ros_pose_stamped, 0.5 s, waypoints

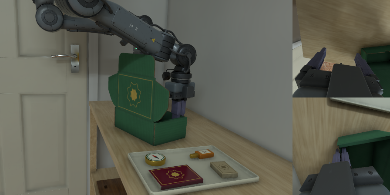R 477 -101 57, 0 0 -100, -95 -30 0, 8. L 454 212 169, 0 0 -100, 0 -100 0, 94. Camera 81 -801 283, 36 91 -20, 93 -36 5
right_pose: {position: {x: 0.4766, y: -0.1014, z: 0.0574}, orientation: {x: 0.806, y: -0.592, z: 0.000, w: 0.000}}
right_gripper: {position: 0.0079}
left_pose: {position: {x: 0.4538, y: 0.2117, z: 0.1693}, orientation: {x: -1.000, y: 0.000, z: 0.000, w: 0.000}}
left_gripper: {position: 0.0940}

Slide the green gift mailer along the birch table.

right_pose: {position: {x: 0.4776, y: -0.0984, z: 0.0574}, orientation: {x: 0.814, y: -0.580, z: 0.000, w: 0.000}}
right_gripper: {position: 0.0000}
left_pose: {position: {x: 0.4539, y: 0.2115, z: 0.1694}, orientation: {x: -1.000, y: -0.001, z: 0.000, w: 0.000}}
